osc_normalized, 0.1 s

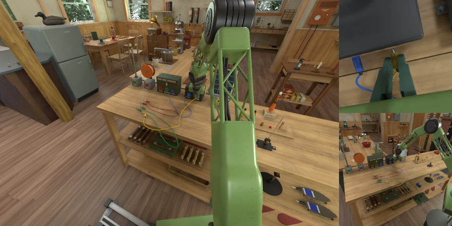R 934 -123 922, 31 -19 -93, -51 -86 0, 12. Base. Head -6 38. Camera 26 186 1502, 78 -8 -62, -10 -100 0

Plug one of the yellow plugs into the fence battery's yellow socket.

[0.026, -0.012, -0.002, 0.000, 0.000, 0.000, 1.00, 0.000, 0.000, 0.000, 0.000, 0.000]
